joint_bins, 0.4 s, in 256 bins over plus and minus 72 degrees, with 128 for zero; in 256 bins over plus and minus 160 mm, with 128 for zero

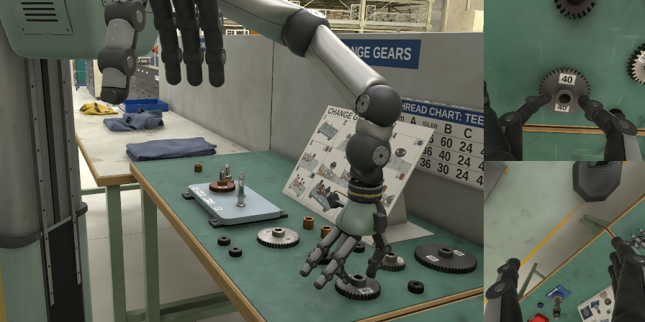R joints -5 122 11 129 -72 27 48, 375 -397 422, 0 0 -100, 0 100 0, 126, tips 0 -75 145, 23 74 147, 0 74 147, -23 74 147. L joints 68 10 -103 63 -65 -12 2, 544 62 35, 1 0 -100, 77 64 1, 38, tips 0 29 145, 23 -102 129, 0 -26 147, -23 -101 130. Torso joints 938. Base. Camera 553 -763 450, -27 93 -25, 96 28 2

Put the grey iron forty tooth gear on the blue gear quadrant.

128 128 128 128 128 128 128 255 128 128 128 128 128 128 128 128 128 128 128 128 127 127 127 126 129 128 127 42 128 123 127 128 129 129 128 137 125 128 129 128 128 128 128 128
